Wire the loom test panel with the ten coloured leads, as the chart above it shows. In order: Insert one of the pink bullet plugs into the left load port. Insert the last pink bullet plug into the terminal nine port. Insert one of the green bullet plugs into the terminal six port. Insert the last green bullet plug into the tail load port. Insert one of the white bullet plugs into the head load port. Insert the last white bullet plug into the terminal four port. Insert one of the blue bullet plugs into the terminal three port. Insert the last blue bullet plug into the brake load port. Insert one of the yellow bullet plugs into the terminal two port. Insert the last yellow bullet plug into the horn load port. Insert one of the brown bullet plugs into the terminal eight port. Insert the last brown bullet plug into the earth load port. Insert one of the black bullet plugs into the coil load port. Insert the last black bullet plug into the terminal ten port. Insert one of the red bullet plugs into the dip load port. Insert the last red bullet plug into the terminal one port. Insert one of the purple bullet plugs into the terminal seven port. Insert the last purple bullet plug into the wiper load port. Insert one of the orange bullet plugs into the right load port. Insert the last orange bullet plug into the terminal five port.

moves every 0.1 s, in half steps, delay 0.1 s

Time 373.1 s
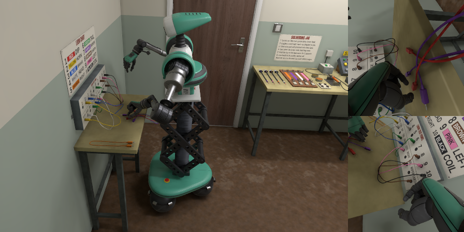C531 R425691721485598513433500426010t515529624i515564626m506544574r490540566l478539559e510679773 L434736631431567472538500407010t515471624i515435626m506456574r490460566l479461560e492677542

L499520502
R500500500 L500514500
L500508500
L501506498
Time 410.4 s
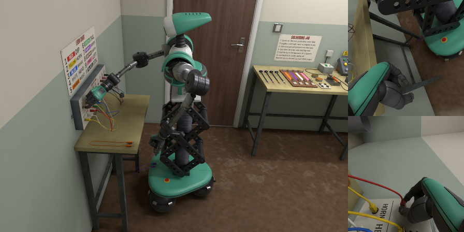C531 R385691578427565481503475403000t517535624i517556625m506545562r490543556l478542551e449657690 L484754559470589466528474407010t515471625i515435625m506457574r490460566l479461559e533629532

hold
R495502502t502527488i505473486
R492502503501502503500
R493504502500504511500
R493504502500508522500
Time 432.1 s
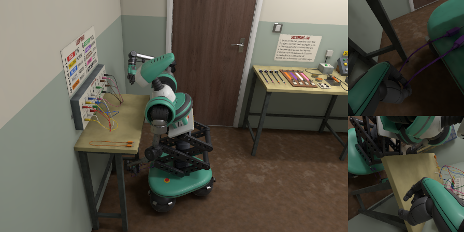C531 R424723739470595494543508410010t515529624i515565625m507544574r490540566l479539560e500699784 L440890651528596498516493402000t515458624i517448626m507456572r490460564l479461558e478785596

Lm500500497
L501494498499502502500r499499498
L505486493l500499499
L509474488500504504500t501492497i501507497
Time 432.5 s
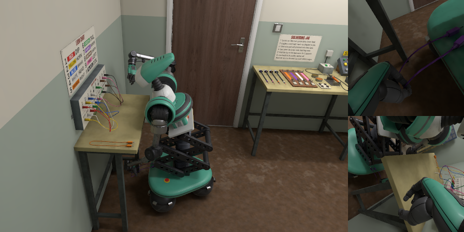C531 R424723739470595494543508410010t515529624i515565625m507544574r490540566l479539560e500699784 L440890650528596498516493402000t514459625i516448626m507456568r490459561l479460555e478785595

L510464485502506507500t502486495i503514495r500499499
L514452480502510511500t502482492i503518492m500499498r500499498l500500498
L518438475503512514500t502482493m500500497r500499497
L522430470503512514500m500500497
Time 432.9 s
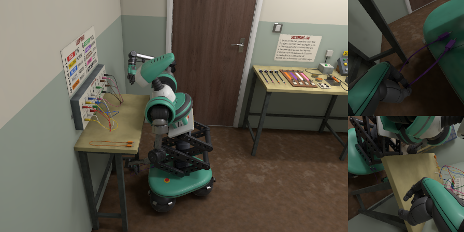C531 R424723739470595494543508410010t515529624i515565625m507544574r490540566l479539560e500699784 L441882647522598497512495401000t515457624i519449626m507456568r490458560l479459554e485784587

L522428465501512513500m500500497r500499498l500499498
L525430462499514513500m500499498r500499498
L528434461496514511500m500499498
L529438458493512512500
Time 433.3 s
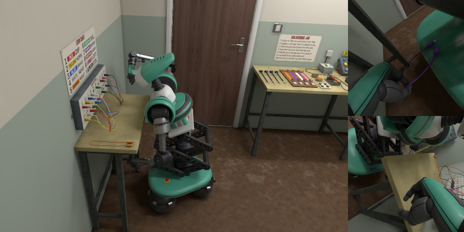C531 R424723739470595494543508410010t515529624i515565625m507544574r490540566l479539560e500699784 L445867640511599497503496400000t514456624i520449626m507456564r490457557l478459552e496779572

L532440456491512512500
L535446453488510510500
L537454448486510508500
L540464445485510505500
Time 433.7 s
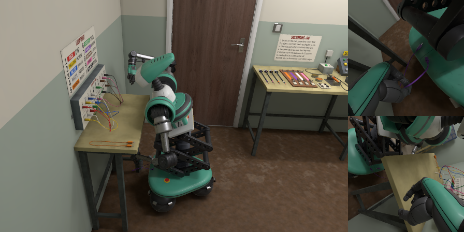C531 R424723739470595494543508410010t515529624i515565625m507544574r490540566l479539560e500699784 L452854630501599489495490401000t514456624i520449626m507455563r490457556l478458551e503770559

L544474442481510504500
L546486441480508501500e522456465
L547494439479508498500e520460471
L548498437477506498500
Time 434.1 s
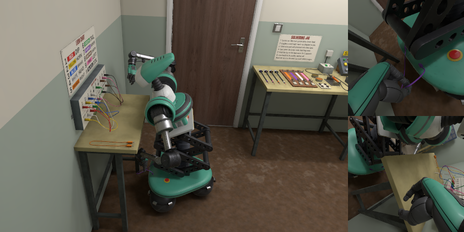C531 R424723739470595494543508410010t515529624i515565625m507544574r490540566l479539560e500699784 L461848617497597477489477403000t514456624i520449626m507455563r490457556l478458551e507760550

L546500436478504500500
R500498500 L544500435478504502500
L544500435478504502500
L542498435477504504500
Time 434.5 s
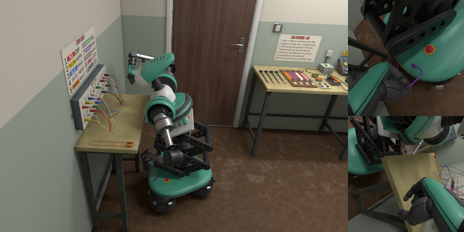C531 R424723739470595494543508410010t515529624i515565625m507544574r490540566l479539560e500699784 L471848603496593462485462409000t513456624i520449626m507455563r490457556l478458551e510750544

L540498434476504506500
L534498438479504509500e516458487
L530496445484504513500
L523496455488504515500
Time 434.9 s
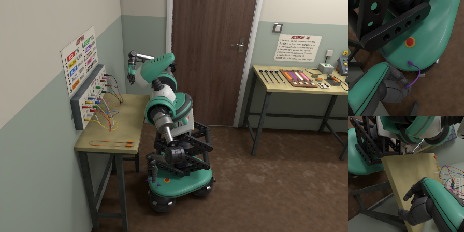C531 R424723739470595494543508410010t515529624i515565625m507544574r490540566l479539560e500699784 L479847588490585448485447416000t513456623i520449625m507455563r490457556l478458551e512741539

L517496468492504516500
L511494476494504515500
L508496484496504509500
L504498491498504506500
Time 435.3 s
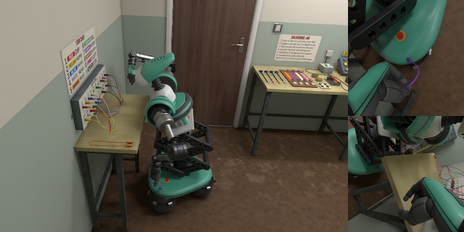C531 R424723739470595494543508410010t515529624i515565625m507544574r490540566l479539560e500699784 L482846580480580443489441420000t512455623i520450625m507455563r490457556l478458551e515733538

hold
hold
hold
hold
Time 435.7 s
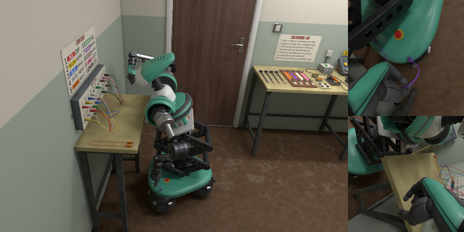C531 R424723739470595494543508410010t515529624i515565625m507544574r490540566l479539560e500699784 L483846579477579443489440421000t512455623i520450625m507455563r490457556l478458551e516732538

hold
hold
hold
R500498500 L501498498
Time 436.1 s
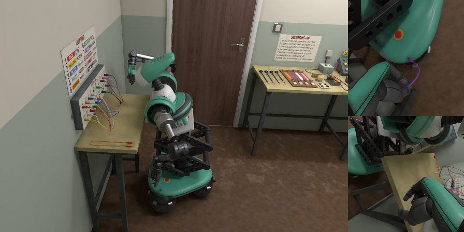C531 R424723739470595494543508410010t515529624i515565625m507544574r490540566l479539560e500699784 L483846579477579443489440421000t512455623i520450625m507455563r490457556l478458551e516732538

R502490501 L500492500
R503480499499500502500e501490503 L498482499499500502500e503486499
R503470499e501478503 L496472499e504478500
R504460500e500468504 L498462499e504468500
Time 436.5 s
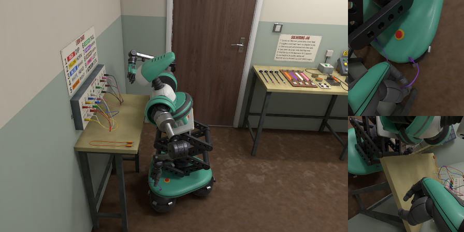C531 R424720739469595494543508410010t515529624i515565625m507544574r490540566l479539560e500698785 L482843579476578443490439421000t512455623i520450625m507455563r490457556l478458551e516731537

R504456500e496466505 L500458500e505462498
R502446501502500501500e496460505 L498448499e505454498
R500442500e492464503 L503444499500500500500e502450494
R500452500499500502500e493468502 L500452500e503456497
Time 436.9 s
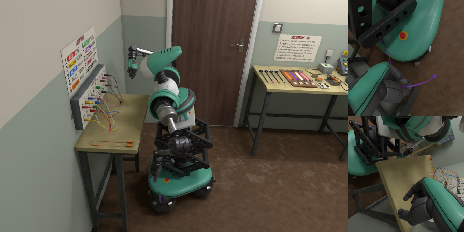C531 R425709739468595494543509410010t515529624i515565625m507544574r490540566l479539560e499691786 L482833579476578443490439421000t512454623i520450625m507455563r490457556l478458551e517722537

R500458500e497468501 L500458500e506462500
R500454500e498462499 L498456499e508460501
R500458500e496462499 L503456499e508460501
R500456500e494466498 L502456501e508460501
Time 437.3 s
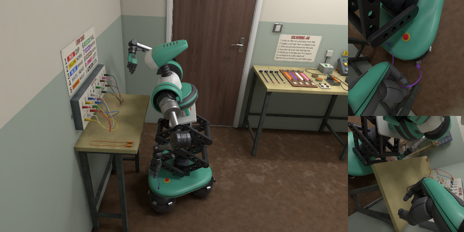C531 R425699739468595494543509410010t515529624i515565625m507544574r490540566l479539560e498684786 L482823579475578443490439421000t511454623i520450625m507455563r490457556l478458551e518713536

R500462500e496468499 L500462500500498500500e508466501
R500466500e496472499 L501466498e506468502
R500464500e497470497 L501464498e506466502
R500460500e495468496 L500458500e506462500
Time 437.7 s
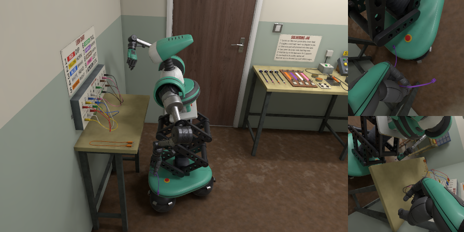C531 R424691739468595494543509410010t515529624i515565625m507544574r490540566l479539560e498677785 L482815579476578443491439421000t511454623i520451625m507455563r490457556l478458551e520705536

R500458500e495468496 L502458501e506462500
R500462500e495468496 L502462501e506464502
R499462502e497466497 L500460500e507464503
R500458500e493468495 L500458500e506462500
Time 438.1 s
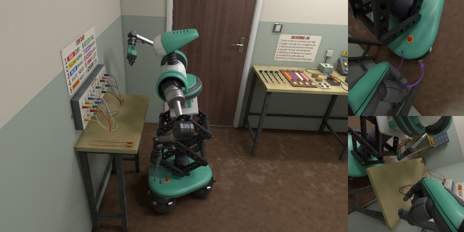C531 R424683739468595494543509410010t515529624i515565625m507544574r490540566l479539560e497670785 L482806579476578443490439421000t511454623i520451625m507455563r490457556l478458551e521697537

R500462500e493472495 L503462499e504464500
R498466499e496472494 L501464498e504466501
R498464499501500498500e494470493 L500462500e504464501
R500458500e494468493 L502458501e504462501
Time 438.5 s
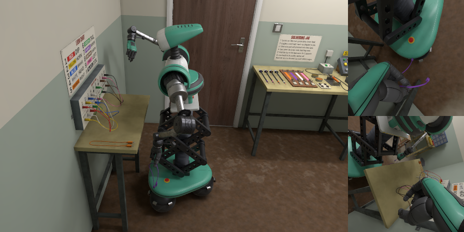C531 R424675739468595494543509410010t515529624i515565625m507544574r490540566l479539560e496664784 L482798579476578443490439421000t510453622i520451625m507455563r490457556l478458551e522689537

R500460500e494470493 L503460499e502462501
R500462500e496472494 L503460499499500497500e502462501
R498460499e495472492 L500460500e502462501
R497464501e497470492 L502462501e503462503
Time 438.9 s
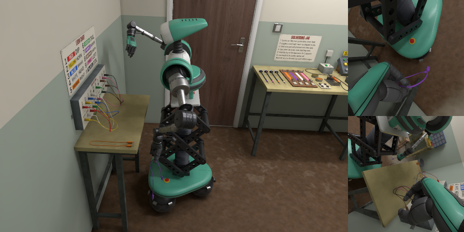C531 R424666739469595494543509410010t515529624i515565625m507544574r490540566l479539560e495657782 L482789579476578442490439421000t510453622i520452625m507455563r490457556l478458551e523681537

R498472499e500470494 L502470501e505466504
R500480500e500482496 L503480499e501476503
Re495498496 L502488501e498486499
R497498501501500498500 L502496501
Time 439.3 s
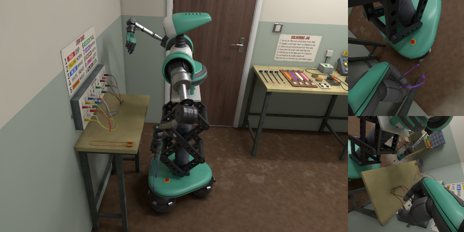C531 R424661739469595494543509410010t515529624i515565625m507544574r490540566l479539560e494652781 L483784579477578442490439421000t510453622i520452625m507455563r490457556l478458551e523674538

R498498499
hold
hold
R502496501
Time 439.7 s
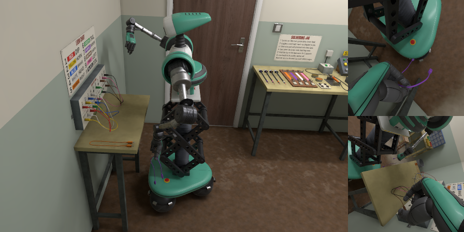C531 R424661739470595494543508410010t515529624i515565625m507544574r490540566l479539560e493653780 L483784579477578442490439421000t510453622i520452625m507455563r490457556l478458551e523674538

hold
hold
hold
hold
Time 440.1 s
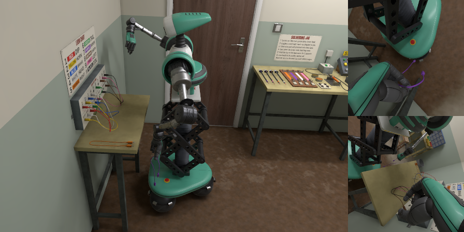C531 R424661739470595494543508410010t515529624i515565625m507544574r490540566l479539560e493653780 L483784579477578442490439421000t510453622i520452625m507455563r490457556l478458551e523674537

hold
hold
hold
hold
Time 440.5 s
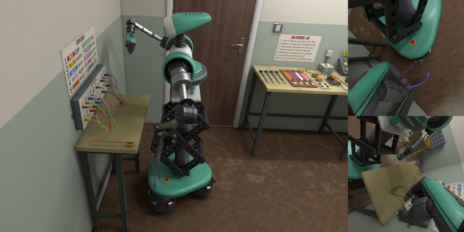C531 R424661739470595494543508410010t515529624i515565625m507544574r490540566l479539560e493653780 L483784579477578442490439421000t510453622i520452625m507455563r490457556l478458551e523673537

hold
hold
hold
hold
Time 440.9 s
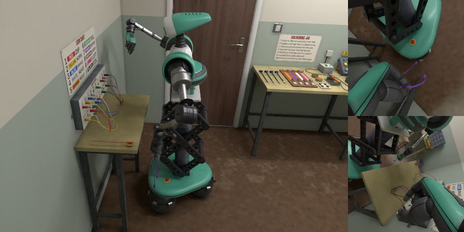C531 R424661739470595494543508410010t515529624i515565625m507544574r490540566l479539560e493653780 L483784579477578442490439421000t510453622i520452625m507455563r490457556l478458551e523673537

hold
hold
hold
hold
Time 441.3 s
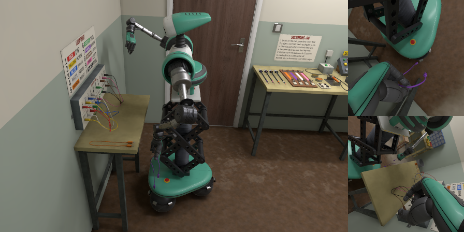C531 R424661739470595494543508410010t515529624i515565625m507544574r490540566l479539560e493653780 L483783579477578442490439421000t510453622i520452625m507455563r490457556l478458551e523673537

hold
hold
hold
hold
